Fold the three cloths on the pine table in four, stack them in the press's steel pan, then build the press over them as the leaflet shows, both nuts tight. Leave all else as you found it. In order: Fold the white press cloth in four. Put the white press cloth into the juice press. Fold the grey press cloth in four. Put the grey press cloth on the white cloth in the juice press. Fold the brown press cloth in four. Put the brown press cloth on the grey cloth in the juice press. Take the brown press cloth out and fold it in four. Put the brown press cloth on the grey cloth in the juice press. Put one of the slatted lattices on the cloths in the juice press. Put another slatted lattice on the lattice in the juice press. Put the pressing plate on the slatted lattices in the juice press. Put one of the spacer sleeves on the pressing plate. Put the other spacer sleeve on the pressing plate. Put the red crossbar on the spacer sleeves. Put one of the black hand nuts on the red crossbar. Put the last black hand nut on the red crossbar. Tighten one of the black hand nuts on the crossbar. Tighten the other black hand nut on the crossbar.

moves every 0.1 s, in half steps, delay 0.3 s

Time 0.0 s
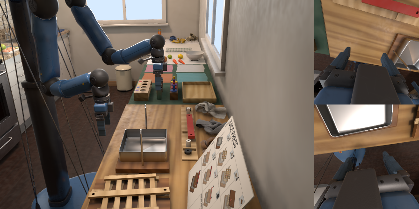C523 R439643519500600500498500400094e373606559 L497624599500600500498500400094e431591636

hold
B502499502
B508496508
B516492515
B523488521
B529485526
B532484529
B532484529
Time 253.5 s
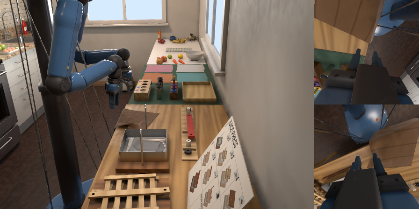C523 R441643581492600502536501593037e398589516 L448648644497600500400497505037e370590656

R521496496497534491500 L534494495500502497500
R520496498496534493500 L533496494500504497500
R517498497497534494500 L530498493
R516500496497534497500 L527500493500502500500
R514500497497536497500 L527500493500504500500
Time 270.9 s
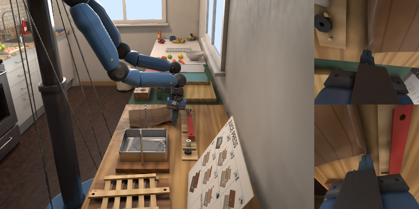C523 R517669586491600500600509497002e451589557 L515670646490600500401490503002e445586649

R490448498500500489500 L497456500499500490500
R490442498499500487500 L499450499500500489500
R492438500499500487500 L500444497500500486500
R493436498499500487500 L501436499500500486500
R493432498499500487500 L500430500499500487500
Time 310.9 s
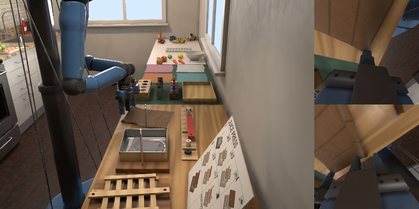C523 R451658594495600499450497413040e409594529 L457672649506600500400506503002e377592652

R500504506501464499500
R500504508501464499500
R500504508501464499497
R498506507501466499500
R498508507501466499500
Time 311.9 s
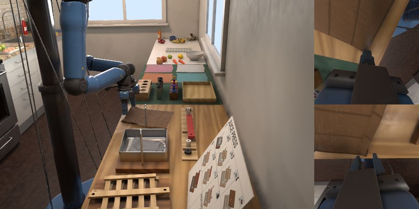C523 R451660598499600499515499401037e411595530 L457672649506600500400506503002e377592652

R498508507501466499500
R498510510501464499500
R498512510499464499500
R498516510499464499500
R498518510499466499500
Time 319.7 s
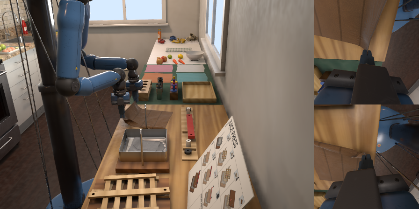C523 R448663589502600500400502491002e405592522 L462665647505600500403505524002e381593653

R500500497499526499500 L501496499
R499500499499520499500 L503498500
R500500500501516499500 L503498500500502500500
hold
R500500500500502500500
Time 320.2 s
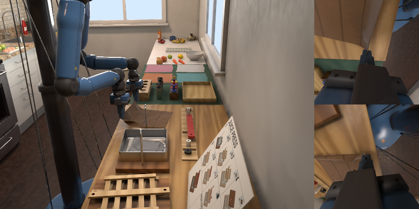C523 R448662588503600500402503521002e405592521 L463664647505600500403505525002e381593653

hold
hold
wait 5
R503490497 L504492499
R509482494 L509484497
R514476492500500497500 L513476496
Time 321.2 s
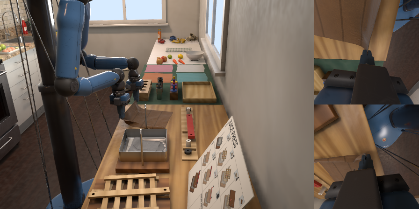C523 R448663588503600500403503525002e404592521 L463664647505600500403505525002e381593653

R517472489 L517472495499500499500
R520470489500500497500 L521470493
R521468488 L523468492
R523466489497500497500 L521466493501500499500
R523466489 L523466492
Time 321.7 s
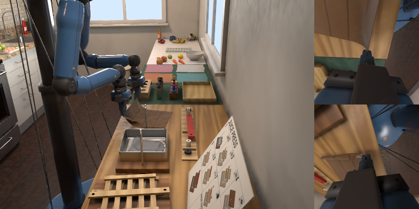C523 R452656586505600500403505525002e402591521 L467657646506600499403506525002e384594653

R524468488 L526468492
R526468489 L526468492
R526470489500500500500 L526470492
R526470489 L523470492
R523474489 L523472492
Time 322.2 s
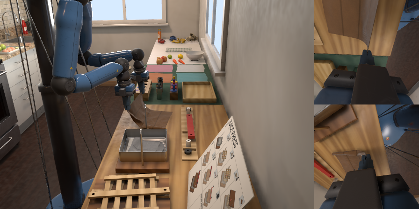C523 R458647583506600500403506525002e401592523 L473649644507600500403507525002e389595653

R521478490 L521478493
R519482493 L517482495
R513486496 L510486496
R506494497 L506492497
R501498499
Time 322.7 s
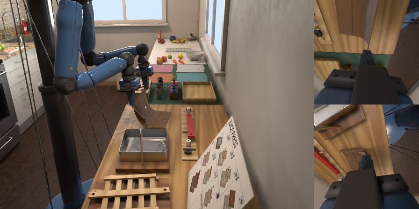C523 R464640580506600500403506525002e401593528 L479642641507600500403507525002e397596652

hold
hold
hold
hold
hold
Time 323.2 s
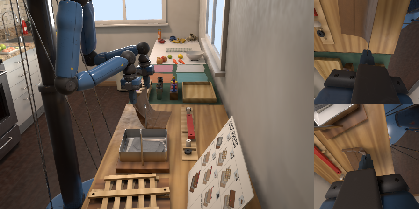C523 R466639580506600500403506525002e401593530 L480640641507600500403507525002e399596652

hold
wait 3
R509506494 L507506496500500503500
R520514492501498504500 L514514492500498506500
R527518491501496507500 L521520490500496506500
R533522488500496508500 L526524489501496507500
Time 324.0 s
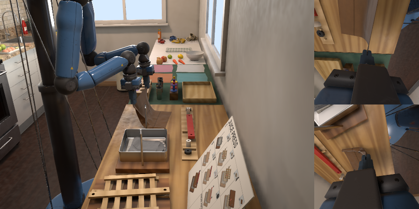C523 R466639580506600500403506525002e401593530 L481641641507600500403506525002e399596652

R537526487500496508500 L529526486500498508500
R537530487500496508500 L530528485500498508500
R537530489501498510500 L530530488501496510500
R537528489501498510500 L531530489501498510500
R536528491501498510500 L533528491503500509500
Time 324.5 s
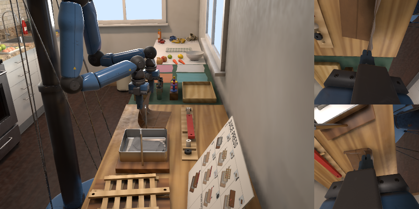C523 R474645577499600501402499522002e405595536 L487647638499600500403499522002e408596650

R535530494503500509500 L531528492503500509500
R535530494503500509500 L531530492501500507500
R534530492501500510500 L533530494501500507500
R531530492501500510500 L530528493503500509500
R530530493503500509500 L527528493501500507500
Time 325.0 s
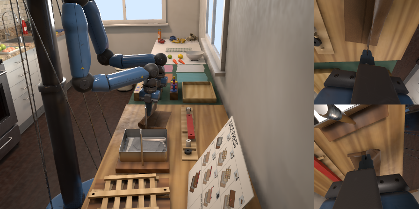C523 R486655574488599503403488520002e418596544 L497657635490599502403489521002e425594647

R528532495501500507500 L526532495501500507500
R527534496501500507500 L526534495
R526534495501500507500 L526534495501500504500
R526534495501500507500 L523532495501500504500
R521530496501500507500 L520526495501500504500
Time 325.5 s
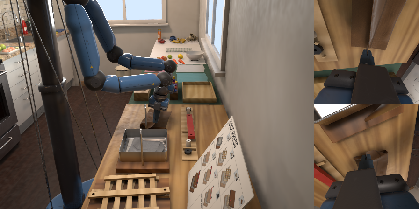C523 R493663573480598504404480520002e428596547 L504665633483598504404482521002e436590645

R518524496501500507506 L518522496501500504510
R516514496 L514514497500500503506
R514504497501500501514 L511506497499500499515
R511500497 L511502497499500496500
R510500499500500500518 L510500499499500496508
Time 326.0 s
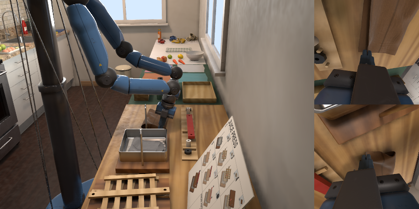C523 R499672571473596505406473520002e439594550 L510673632478598505405478521002e450583643

R511500497 L514500497499500493500
R517500495500500500505 L517502495499500493516
R520500495 L520502495499500493500
R521500496499500499503 L523500495499500493503
R520496498499500496500 L518496496499500493500
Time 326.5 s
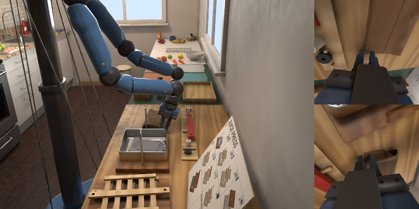C523 R503672571473596506406472519022e444592550 L513674631483598504404482521023e453581642

R514490497499500490503 L513492499499500493503
R510478499497500486500 L508480500499500493500
R506470500496500484500 L506468500
R504468501496500487500 L504468501500500497500
R503474500497500491500 L501476501499500499500
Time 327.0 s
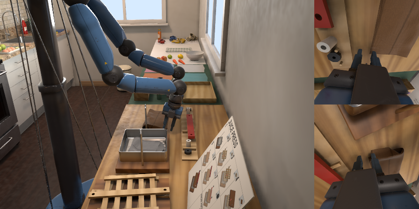C523 R508670570479598504404478520028e445592550 L519672630490599502403489521028e453581642

R503486500 L501486501499500499500
hold
hold
hold
R504492499500494494503 L496494501500492500503
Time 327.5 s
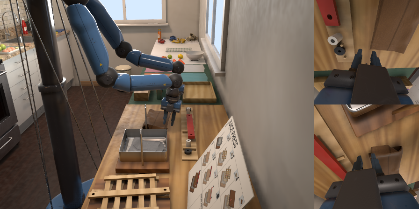C523 R509664570486599503403486520028e441593550 L519666631492600502403492521028e450583643

R509482494500486492504 L493488504501484499504
R511476492499480490500 L491482506500476497500
R514472489499476487507 L490480507500472497507
R516470485499472484500 L489480508501468496500
R519468482497470483500 L489482505501466496500
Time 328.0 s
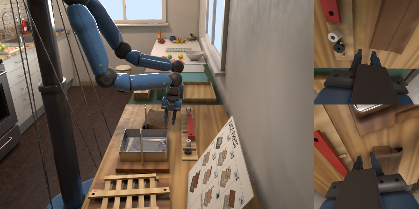C523 R511662569490599502401490513028e440594549 L519664631492600501401492513031e448584643

R519470479497468483500 L487484504501464496500
R516472476497468486500 L484488504500464497500
R517470472497468489500 L484490504500466497500
R518470469496466493500 L484492504500468497500
R516472465494466494500 L484492504500470497500
